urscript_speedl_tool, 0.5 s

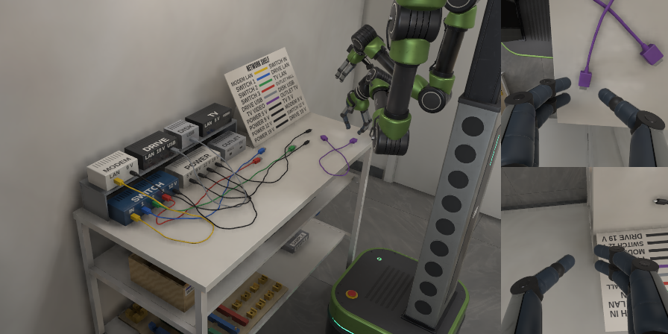R 409 794 2080, -36 90 26, -58 0 -82, 25, tips 0 -21 146, 12 20 146, -12 21 147. L 436 917 1847, 5 100 7, -81 0 58, 36, tips 0 27 145, 12 -26 146, -12 -26 147. Base. Camera 1764, 2 51 86, 100 -3 0

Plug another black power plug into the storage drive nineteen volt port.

speedl(in_tool([0.000, 0.000, 0.000, 0.00, 0.00, 0.00]), a=5) # right
rq_move(205) # right
set_thumb([0.000, 0.000, 0.000]) # right
set_index([0.000, 0.000, 0.000]) # right
set_middle([0.000, 0.000, 0.000]) # right
speedl(in_tool([0.038, 0.184, -0.008, 0.02, 0.00, 0.19]), a=5) # left
rq_move(213) # left
set_thumb([0.000, -0.015, 0.000]) # left
set_index([0.000, 0.017, 0.000]) # left
set_middle([0.000, 0.016, 0.000]) # left
set_base([0.000, 0.000, 0.000])
